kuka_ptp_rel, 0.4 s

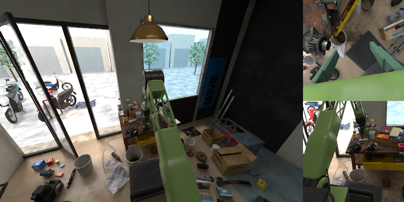R joints 8 49 100 -19 22 48, 914 -154 260, 15 -15 -98, -63 -78 2, 92. Torso joints 816. Base. Camera 25 160 1019, 84 -34 -43, -37 -93 0

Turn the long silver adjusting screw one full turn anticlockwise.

PTP_REL {A1 -0.13, A2 7.09, A3 -11.61, A4 -1.21, A5 3.40, A6 5.04}
